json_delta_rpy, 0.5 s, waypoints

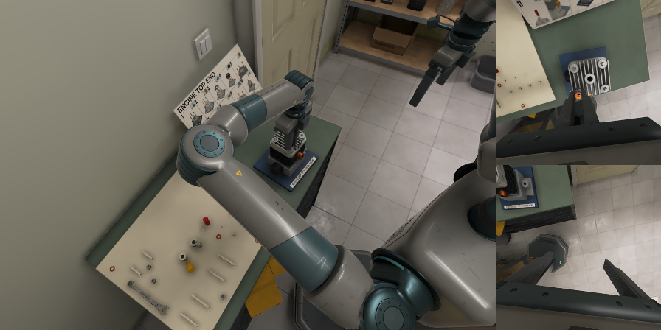R 354 -401 327, 0 0 -100, 0 -100 0, 128. L 543 -4 204, 0 0 -100, 19 -98 0, 16. Base. Camera 168 412 988, 44 -27 -86, -62 -78 -6

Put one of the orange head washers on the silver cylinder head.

{"right": {"position": {"x": 0.1, "y": -0.1, "z": -0.1}}, "left": {"position": {"x": -0.3, "y": -0.1, "z": -12.3}, "grip": 0.00}, "base": {"forward": 0.1, "left": 0.2, "turn_left": 0.0}}
